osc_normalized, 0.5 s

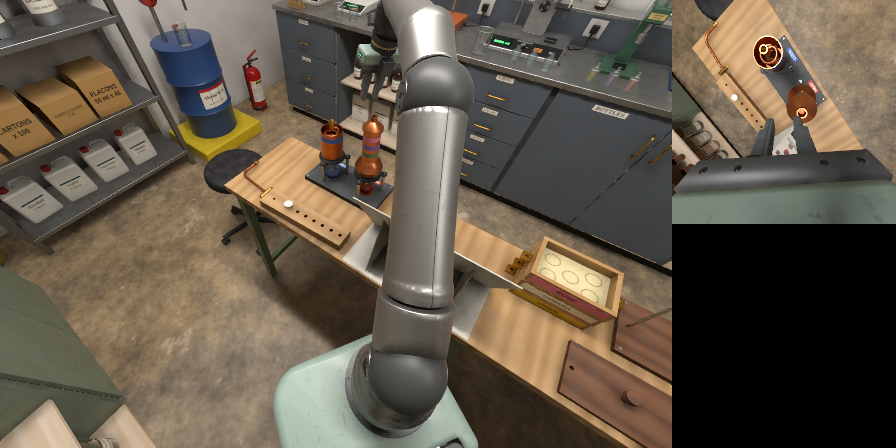R 664 -234 402, 15 13 -98, 2 -99 -12, 26. Base. Head -21 53. Camera 2 123 798, 56 -22 -80, -36 -93 0

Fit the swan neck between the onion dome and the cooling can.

[0.067, 0.351, -0.056, 0.312, 0.093, -0.464, 0.54, 0.000, 0.000, 0.000, 0.000, 0.000]
